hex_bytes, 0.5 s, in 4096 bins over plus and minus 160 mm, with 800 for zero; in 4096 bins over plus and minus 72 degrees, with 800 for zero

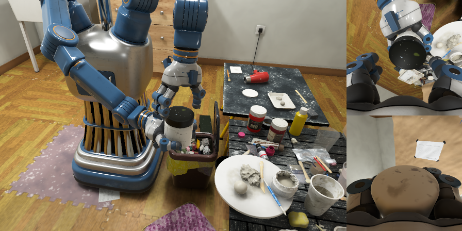R 33 438 499, 82 0 -57, 57 0 82, 55, tips 0 -39 115, 15 36 117, -15 40 117. L 21 340 512, -8 98 -19, 82 18 55, 92, tips 0 58 116, 15 -56 118, -15 -56 118. Camera 777, 1 59 81, 100 -1 0

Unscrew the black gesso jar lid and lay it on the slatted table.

800800800800800800A778008008008008008008008008007F47F87ED7B8885DEC321800800800800800800800800800
